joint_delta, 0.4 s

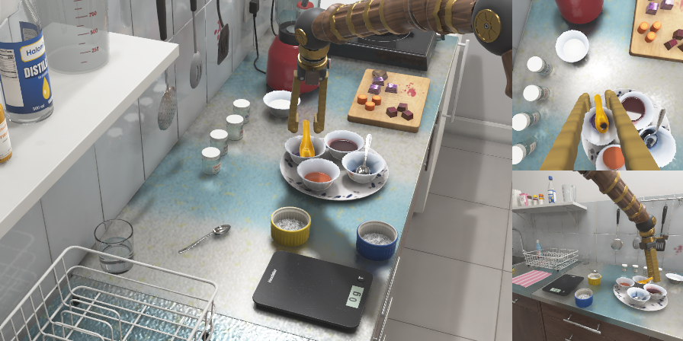R joints -8 38 80 -12 49 -139, 1066 93 935, 25 -12 -96, -44 -90 0, 40. Camera -357 951 1951, 73 -37 -58, -44 -90 2

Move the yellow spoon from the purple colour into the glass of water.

R500502501499495500460
